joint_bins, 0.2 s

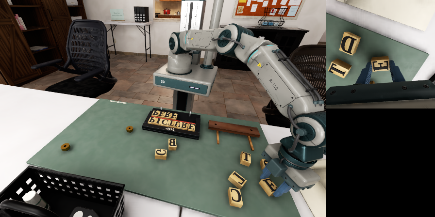R joints -48 74 -16 42 17 65 91, 584 475 40, 1 -1 -100, 81 58 0, 41. Torso joints 495. Base. Camera 927 263 476, -75 -32 -57, -40 92 1

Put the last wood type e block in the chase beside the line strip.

127 117 128 140 127 128 127 72 128 128 128 128
